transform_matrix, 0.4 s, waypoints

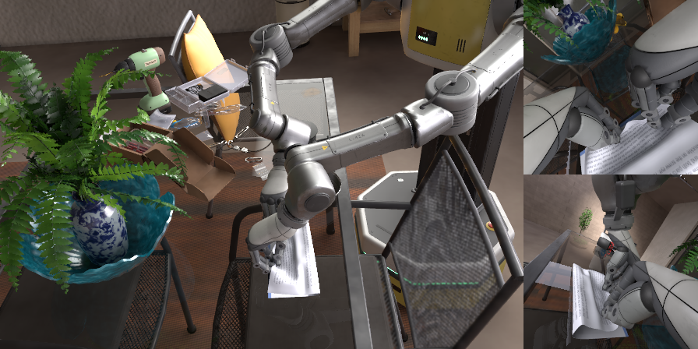R 768 38 747, 25 29 -92, 89 31 34, 0, tips 18 44 134, 18 57 136, 7 48 73, -11 45 65. L 844 76 736, -7 7 -100, -72 69 10, 0, tips 17 -44 135, 26 -53 135, 6 -52 136, -12 -52 132. Camera 1313 649 1554, -50 -61 -61, -73 67 -8
right matrix: -0.388 0.886 0.253 0.768 0.904 0.313 0.290 0.038 0.178 0.342 -0.923 0.747; gripper: 0.000; thumb: 0.018 0.044 0.134; index: 0.018 0.057 0.136; middle: 0.007 0.048 0.073; ring: -0.011 0.045 0.065
left matrix: -0.692 -0.719 -0.072 0.844 -0.722 0.688 0.069 0.076 0.000 0.100 -0.995 0.736; gripper: 0.000; thumb: 0.017 -0.044 0.135; index: 0.026 -0.053 0.135; middle: 0.006 -0.052 0.136; ring: -0.012 -0.052 0.132

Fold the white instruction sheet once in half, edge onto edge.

right matrix: -0.386 0.887 0.254 0.786 0.905 0.311 0.290 0.014 0.178 0.342 -0.923 0.734; thumb: 0.020 0.055 0.130; index: 0.021 0.042 0.130
left matrix: -0.692 -0.718 -0.074 0.843 -0.722 0.688 0.071 0.077 0.000 0.102 -0.995 0.733; thumb: 0.019 -0.060 0.130; index: 0.022 -0.043 0.132; middle: 0.006 -0.047 0.134; ring: -0.012 -0.052 0.131
